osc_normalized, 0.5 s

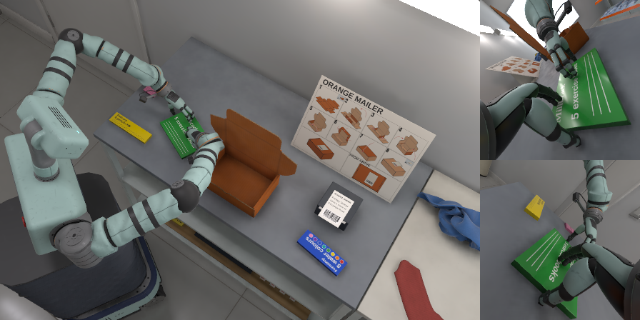R 545 92 839, -2 17 -99, -10 98 17, 66, tips 12 -1 105, 18 78 105, 4 78 105. L 551 226 839, 10 -14 -99, -58 80 -17, 67, tips 11 1 104, 18 -79 106, 3 -78 105. Base. Camera 308 -770 2300, 22 43 -87, 90 -43 1

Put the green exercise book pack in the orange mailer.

[-0.006, 0.055, -0.004, 0.000, 0.000, 0.000, -0.34, 0.000, 0.000, 0.000, 0.000, 0.000, 0.000, 0.000, 0.000, 0.000, 0.005, -0.052, 0.002, 0.000, 0.000, 0.000, -0.36, 0.003, -0.013, -0.002, 0.000, 0.010, 0.000, 0.000, 0.010, -0.001, 0.000, 0.000, 0.000]
